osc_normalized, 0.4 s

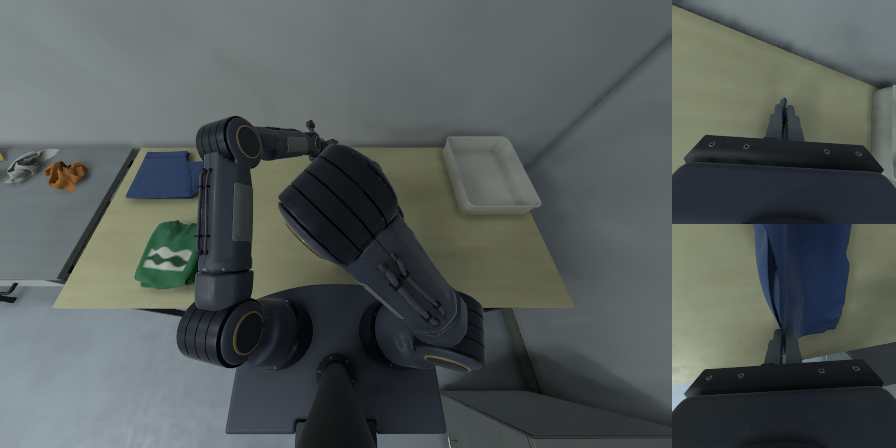R 329 8 149, 0 -18 -98, 0 -98 18, 4. L 713 10 140, 54 -36 -76, 0 -91 43, 5. Base. Head 0 62. Camera 38 1 813, 47 0 -88, 0 -100 0

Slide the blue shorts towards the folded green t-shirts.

[-0.003, 0.257, -0.198, -0.075, 0.008, 0.010, 1.00, 0.001, 0.251, -0.183, -0.051, -0.003, 0.002, 1.00, 0.000, 0.000, 0.000, 0.000, 0.000]
